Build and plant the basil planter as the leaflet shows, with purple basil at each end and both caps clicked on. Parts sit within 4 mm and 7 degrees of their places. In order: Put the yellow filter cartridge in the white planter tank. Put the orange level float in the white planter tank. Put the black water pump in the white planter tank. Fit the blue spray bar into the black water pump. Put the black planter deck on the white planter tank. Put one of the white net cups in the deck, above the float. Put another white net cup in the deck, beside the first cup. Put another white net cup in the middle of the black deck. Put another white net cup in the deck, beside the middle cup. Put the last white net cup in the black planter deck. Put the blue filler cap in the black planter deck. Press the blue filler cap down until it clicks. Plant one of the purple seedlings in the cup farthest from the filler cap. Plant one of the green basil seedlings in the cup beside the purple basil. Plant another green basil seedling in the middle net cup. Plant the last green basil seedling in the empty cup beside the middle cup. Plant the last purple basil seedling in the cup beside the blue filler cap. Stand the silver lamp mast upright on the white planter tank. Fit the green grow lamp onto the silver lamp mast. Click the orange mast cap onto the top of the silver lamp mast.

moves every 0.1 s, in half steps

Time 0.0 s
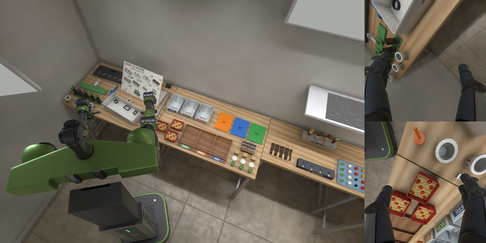C558 R437890500500600500482500598126t500425646i512574647m488574647e445804437 L317879502491588547516548414126t500575645i512426647m488426647e335816405

R502496495 L501498497
R506494499501496497500
R516490505503492496500
R530484518506482490500
R547480530511474486500
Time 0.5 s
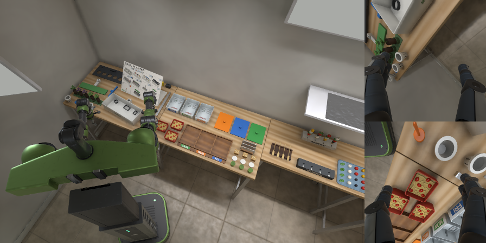C558 R439890502502600501478499598126t500425646i512574647m488574647e445804437 L317879502491588547516548414126t500575645i512426647m488426647e335816405

R559474540513468482500
R566472545517464480500
R569470547517460480500
R571470547519458479500
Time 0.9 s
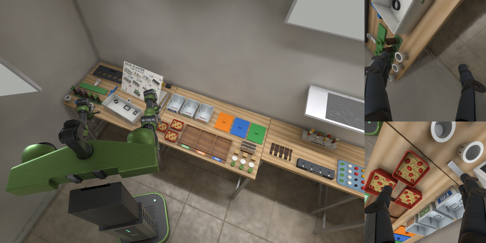C558 R449886509511599510460495591126t500425646i512574647m488574647e446804437 L317879502491588547516548414126t500575645i512426647m488426647e335816405

R572470548519458479500
R572470548521460480500
R572470548522460482500
R574470547523460484500
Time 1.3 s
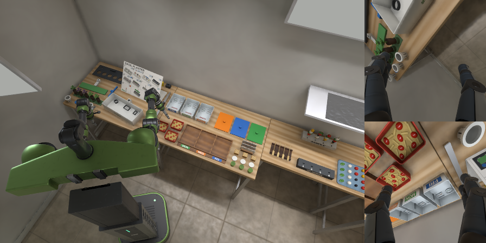C558 R461882518517596523440491579126t500425646i512574647m488574647e448808434 L317879502491588547516548414126t500575645i512426647m488426647e335816405

R575470549526460484500
R575470549527460486500
R575470549525460487500
R575470549526458489500
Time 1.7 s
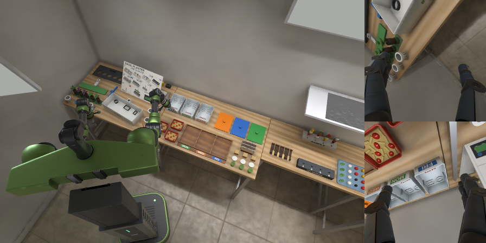C558 R472877527517590540423487562126t500425646i512574647m488574647e453813429 L317879502491588547516548414126t500575645i512426647m488426647e335816405

R575472549527458491500
R575472549528458493500
R575472549528460493500
R575470549529460494500
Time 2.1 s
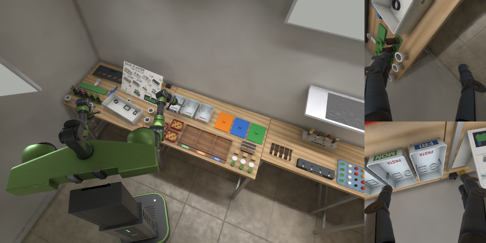C558 R484873536509583555410483541126t500425646i512574647m488574647e458817425 L317879502491588547516548414126t500575645i512426647m488426647e335816405

R575470549529460496500
R575470549529460499500
R575470549530460501500
R572472548528462501500
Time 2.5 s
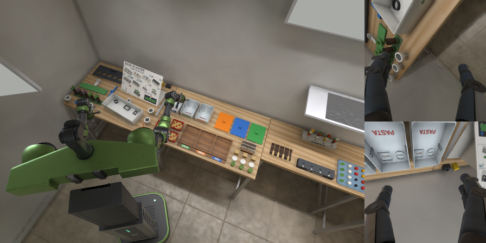C558 R496869544497574567404480518126t500425646i512574647m488574647e466817424 L317879502491588547516548414126t500575645i512426647m488426647e335816405

R565476543524466503500
R553480533519472502500
R536484522514482502500
L498498496
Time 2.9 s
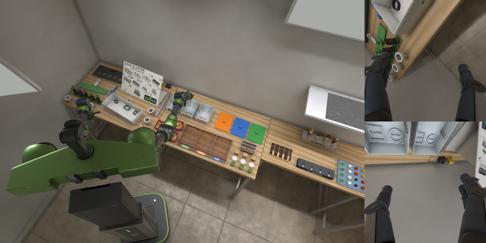C558 R505866551484566574403477499126t500425646i512574647m488574647e473814426 L317879502491588547516548414126t500575645i512426647m488426647e335816405

R507492501
hold
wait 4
R498496496
R497496495
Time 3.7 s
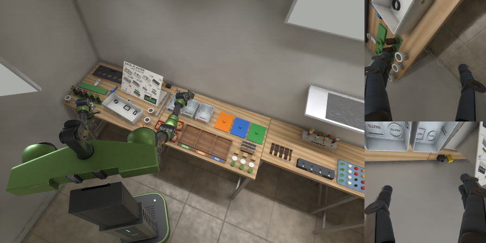C558 R506865551483564575403477497126t500425646i512574647m488574647e474814426 L317879502491588547516548414126t500575645i512426647m488426647e335816405

hold
R497496495
hold
hold
R498476496 L500482491507500501500
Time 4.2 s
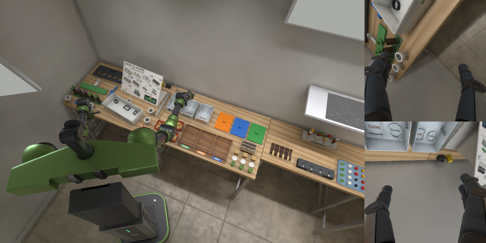C558 R506865551483564575403477497126t500425646i512574647m488574647e474814426 L317878502491588547516548414126t500575645i512426647m488426647e335816405

R498454496 L501462484513500503500
R498422496 L504434473524500503500
R497402495 L504410464532500506500
R497400495 L507392456539500507500
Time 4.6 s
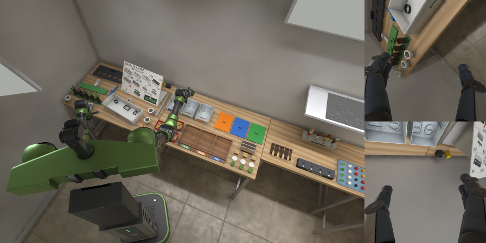C558 R506853551483564575403477497126t500425646i512574647m488574647e473815425 L317868499489581558515559421126t500575645i512426647m488426647e336823397

R497414495 L507380453543500509500
R498444496 L507376453545500508500
L507374453548500509500
L507378456545500508500
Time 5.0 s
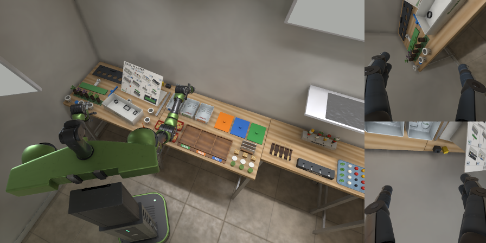C558 R505845551483564575403477497126t500425646i512574647m488574647e473814426 L319849492486564576512577437126t500575645i512426647m488426647e339831383

R499494498 L505384457543500509500
L504400464537500506500
L503422471530500505500
L502452481
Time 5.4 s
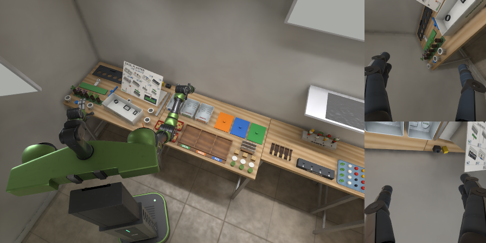C558 R506845551483564575403477497126t500425646i512574647m488574647e474814426 L319833487484548586509588453126t500575645i512426647m488426647e340835375

hold
hold
hold
hold
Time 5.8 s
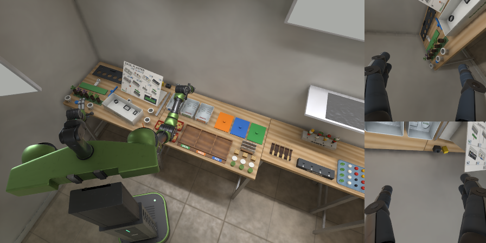C558 R506845551483564575403477497126t500425646i512574647m488574647e474814426 L320831487484546587508589455126t500575645i512426647m488426647e341835373

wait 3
L497498495
L497498495
hold
hold
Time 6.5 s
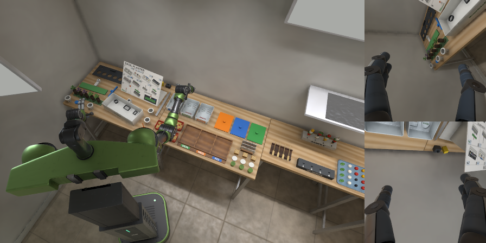C558 R506845551483564575403477497126t500425646i512574647m488574647e474814426 L319831486484546587508589455126t500575645i512426647m488426647e341835373

hold
L498498496 B501498497
B505492488
L501498497 B510483474
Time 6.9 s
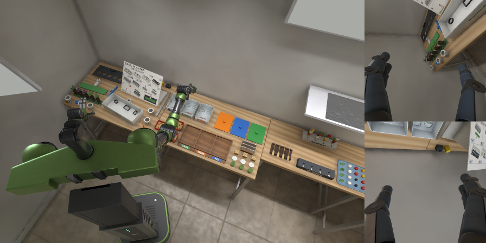C558 R511844549485564575403478500126t500425646i512574647m488574647e476814426 L324831489486546588508589455126t500575645i512426647m488426647e342835375

B515473460
B518465448
B522458439
B524454432
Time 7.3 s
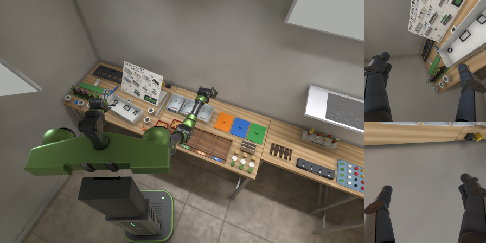C558 R560845541497565576404477516126t500425646i512574647m488574647e502814424 L365831512500546589500589454126t500575645i512426647m488426647e362835393

B525451427
B525449425
B525449425
B524452428
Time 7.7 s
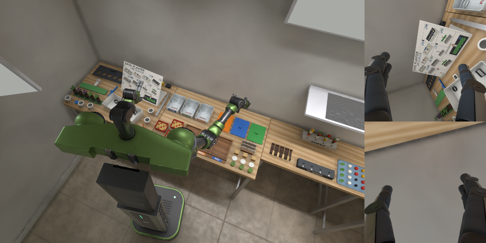C558 R623845515514564575410477536126t500425646i512574647m488574647e539814414 L426831529520546587490589455126t500575645i512426647m488426647e396836415

B522457434
B520462443
B517469454
B512478466
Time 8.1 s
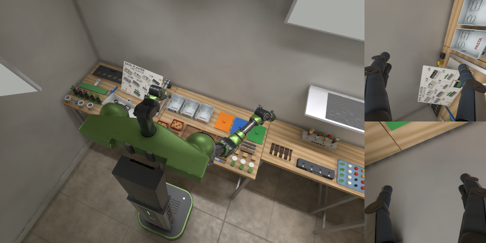C558 R664845488525564572417477550126t500425646i512574647m488574647e566814401 L472831534533546582482589458126t500575645i512426647m488426647e425836426

B507487480
B504495491
R488492499 B506498490
B513497479
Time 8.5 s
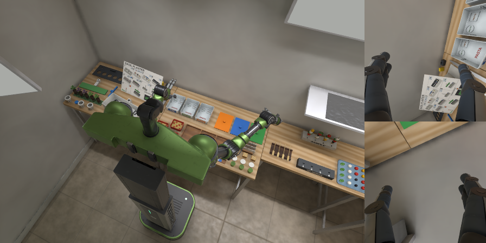C558 R670844480529564571419477554126t500425646i512574647m488574647e572814397 L480831534537545581481589459126t500575645i512426647m488426647e433836429

B522493465
B530490452
B537487441
B542485433
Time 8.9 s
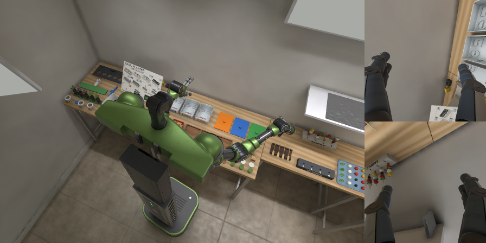C558 R697845458539565565428477566126t500425646i512574647m488574647e585813391 L518831540549546574475589462126t500575645i512426647m488426647e451835442

B545483428
B545483425
B545483425
B543484427
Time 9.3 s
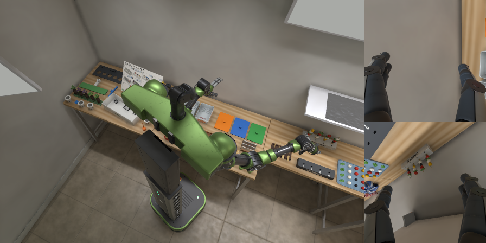C558 R728845418553564555444477580126t500425646i512574647m488574647e604814377 L572831538564546562467589468126t500575645i512426647m488426647e484836456

B540485433
B535487441
B529490451
B522493463
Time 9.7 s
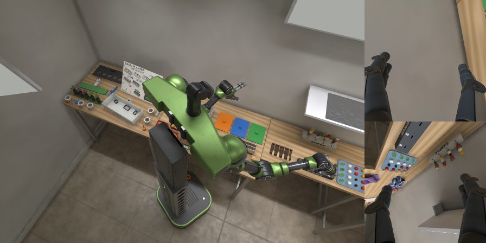C558 R746846383561565546458477588126t500425646i512574647m488574647e616814363 L611831527573546550462589474126t500575645i512426647m488426647e513836462

B514496477
B506498490
hold
hold
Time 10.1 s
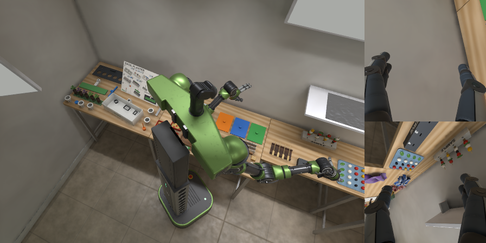C558 R747844377563564544461477589126t500425646i512574647m488574647e618815359 L616831525575546548462589475126t500575645i512426647m488426647e519836463

hold
hold
hold
R500504500 L500502500
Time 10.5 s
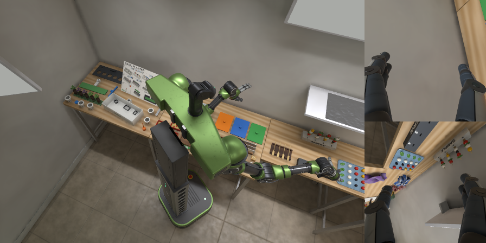C558 R747845377562564544461477589126t500425646i512574647m488574647e619814360 L617831525575546548462589475126t500575645i512426647m488426647e520835463

R496508500e503510501 L496510500e501510502
R493518499e503522501 L493522499e501524502
R493532499e503538501 L493536499e504540503
R496548500e503548501 L496550500e503550501
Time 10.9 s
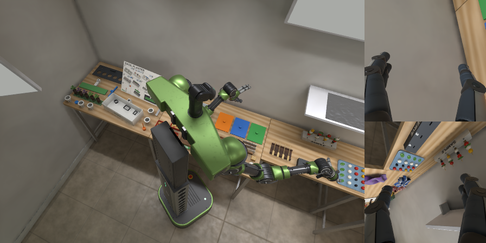C558 R747849377563564544461477589126t500425646i512574647m488574647e619817360 L616835525575546548462589475126t500575645i512426647m488426647e520838463

R498564501e503554501 L498564501e500556500
R498566501e503554501 L498568501e499558498
R498562501e503554501 L498564501e500558500
R496556500e503554501 L496558500e501556502
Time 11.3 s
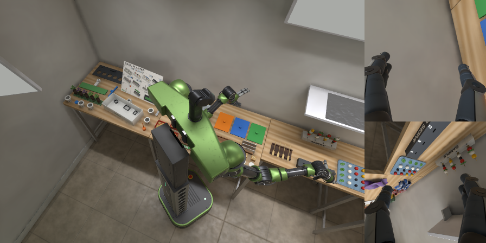C558 R747859377562565544461477589126t500425646i512574647m488574647e619826360 L617846525575546548461589475126t500575645i512426647m488426647e519848462

R496554500e503554501 L496556500e503556501
R496554500e503554501 L496556500e503556501
R498556501e503554501 L497558499e503556501
R498556501e503554501 L498558501e503556501
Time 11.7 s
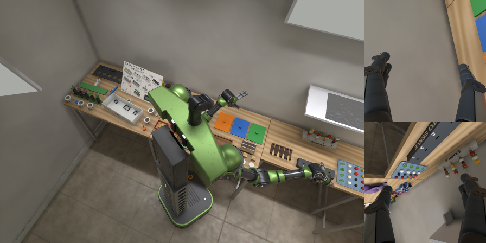C558 R747868377563564544461477589126t500425646i512574647m488574647e619835360 L617855525575546548462589475126t500575645i512426647m488426647e519857462

R498552501e503554501 L498554501e504556503
R497554499e503554501 L498556501e504556503
R496552500e503554501 L496554500e504556503
R496554500e503554501 L496554500e503556501
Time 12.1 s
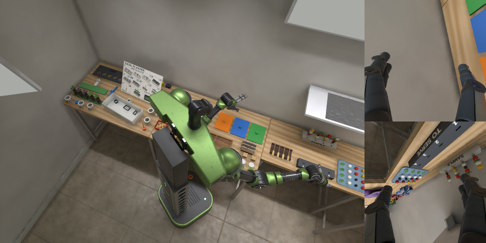C558 R747877377563564544461477589126t500425646i512574647m488574647e619844360 L617864525575546548462589475126t500575645i512426647m488426647e519866462

R496552500e503554501 L497554499e504556503
R498554501e503554501 L497556499e503556501
R498552501e503554501 L498554501e504556503
R498546501e505554502 L498546501e506554504
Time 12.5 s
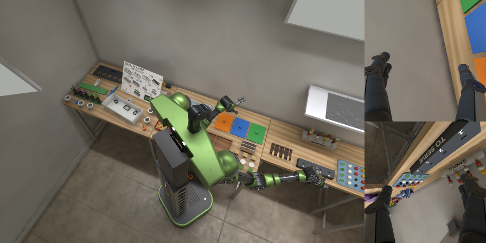C558 R747886377563564544461477589126t500425646i512574647m488574647e619853360 L617873525575546548462589475126t500575645i512426647m488426647e519875462

R497532499e504544500 L498534501e507546505
hold
R497506499
L496502500
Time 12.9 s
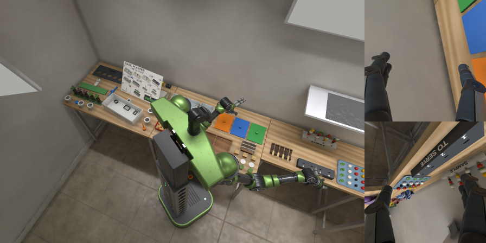C558 R747889377563564544461477589126t500425646i512574647m488574647e619859360 L617876525575546548462589475126t500575645i512426647m488426647e520880463

R496500500
hold
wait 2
L489496510499494498500t500491500i500509500m500509500
L477490521497486495500t500488500i500512500m500512500
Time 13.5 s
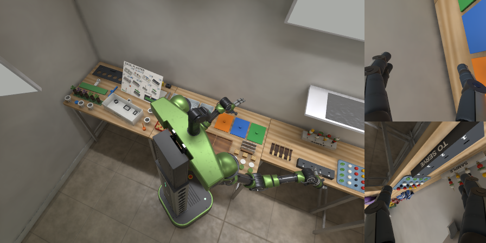C558 R747890377563564544461477589126t500425646i512574647m488574647e619859360 L616876526574546549462589475123t500571646i512431647m488431647e520880463

L459484539497474490500t500489500i500511500m500511500
L444478553495466487500t500489499i500511499m500511499
L433474566494458485500t500489500i500511500m500511500
L424472571495454482500t500489500i500511500m500511500
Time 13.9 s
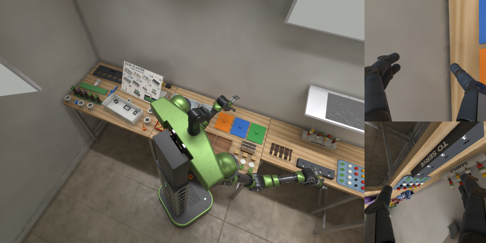C558 R747890377563564544461477589126t500425646i512574647m488574647e619859360 L608872534567542561474590466094t500556646i512445647m488445647e517881463

L420472573494452480500t500488500i500512500m500512500
L418472572494452480500t500489500i500512500m500512500
L417470570494452480500t500489500i500512500m500512500
L414472569494452480500t500488500i500512500m500512500
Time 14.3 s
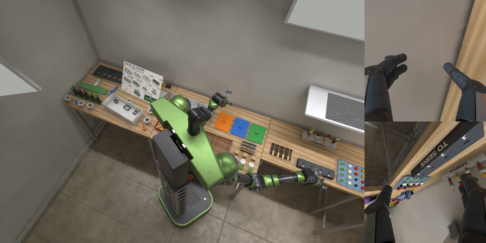C558 R747890377563564544461477589126t500425646i512574647m488574647e619859360 L595868546554538575493591459067t500543646i512459647m488459647e515881464

L411472568494452480500t500488500i500512500m500512500
L410472566495454478500t500492500i500506500m500506500
L407472564495454478500t500492499i500506499m500506499
L406472562495454478500t500497500i500503500m500503500
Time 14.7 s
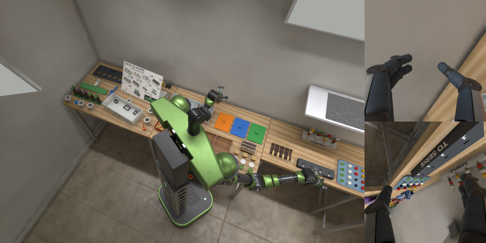C558 R747890377563564544461477589126t500425646i512574647m488574647e619859360 L581864557537535586515589457047t500532645i512468646m488468646e512882466

L405472560495454478500t500492498i500506499m500506499
L405472560495452478500t500482495i500515497m500515497
L404472558497454477500t500496500i500503500m500503500
L402474555497454477500t500505502i500498501m500498501
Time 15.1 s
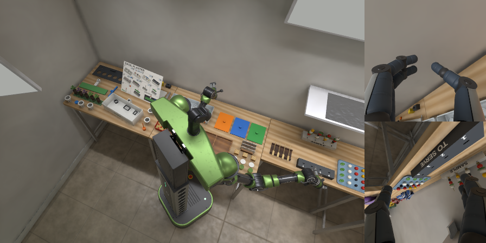C558 R747890377563564544461477589126t500425646i512574647m488574647e619859360 L566859567519534592536585461028t500522643i512476645m488476645e510881469

L400474554497454477500t500510503
L399474552496454475500
L398474550496454475500
L397474549498454474500
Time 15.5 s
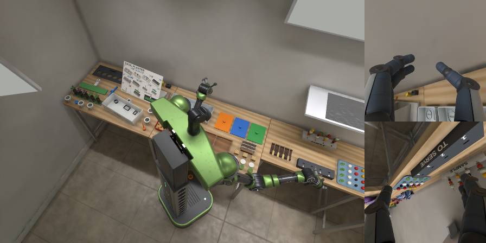C558 R747890377563564544461477589126t500425646i512574647m488574647e619859360 L550855575500535594555578471041t500530646i512472647m488472647e509881472

L398474546498454474500
L397474544500456473500
L396474542500456473500
L395474541500456473500
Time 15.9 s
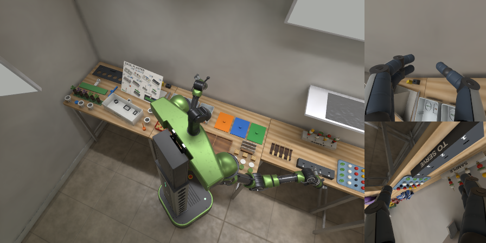C558 R747890377563564544461477589126t500425646i512574647m488574647e619859360 L533851583483537591572568486041t500530646i512472647m488472647e507879477

L394476539500456473500
L394474539500456473500
L393476537501456472500
L394476534501458472500
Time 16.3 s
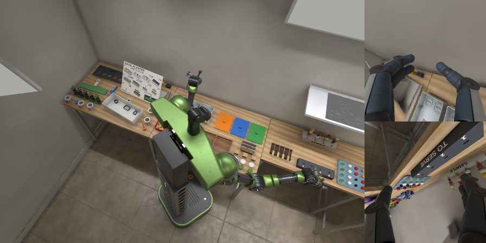C558 R747890377563564544461477589126t500425646i512574647m488574647e619859360 L516848589468541585582557504041t500530646i512472647m488472647e504878482

L393476533503458471500
L394476530503458471500
L393474528504458469500
L392476526504458469500
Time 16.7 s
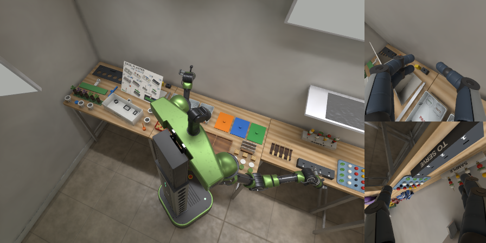C558 R747890377563564544461477589126t500425646i512574647m488574647e619859360 L500844594456546577587542524041t500530646i512472647m488472647e501875488

L394474525505458470500
L396476525505458470500
L397476522507460470500
L402478519508462471500
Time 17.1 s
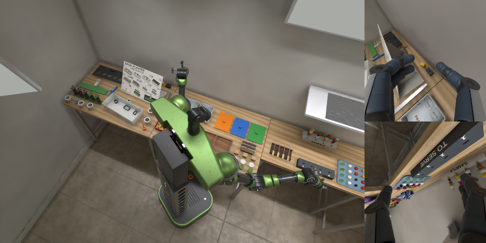C558 R747890377563564544461477589126t500425646i512574647m488574647e619859360 L483841598448552568585527545041t500530646i512472647m488472647e496872495

L416480516507468474500
L434484512506476481500
L458488506503486487500
L479494502502492495500
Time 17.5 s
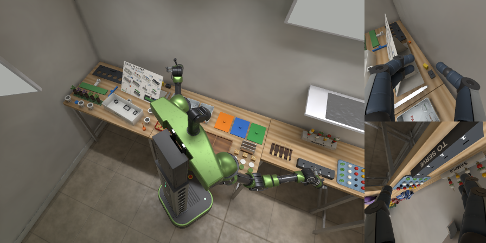C558 R746890377563564544461477589126t500425646i512574647m488574647e619859360 L473839600445556562581517556041t500530646i512472647m488472647e492870498

hold
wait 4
L498498496
L500498496
hold
